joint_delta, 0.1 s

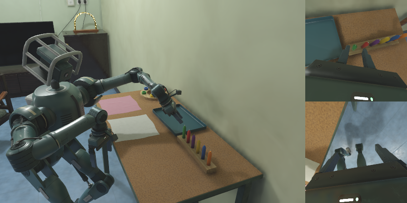R joints 104 44 -87 115 -76 97 -108, 388 -152 928, 0 0 -100, 0 -100 0, 110. L joints 108 44 -102 91 68 -76 70, 620 271 950, 58 21 -79, 34 -94 0, 38. Torso joints 263. Base. Camera 920 -861 1613, -34 83 -43, 92 39 1

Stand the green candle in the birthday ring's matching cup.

R500500500499500500500500 L492499499494495508499500 B500500500
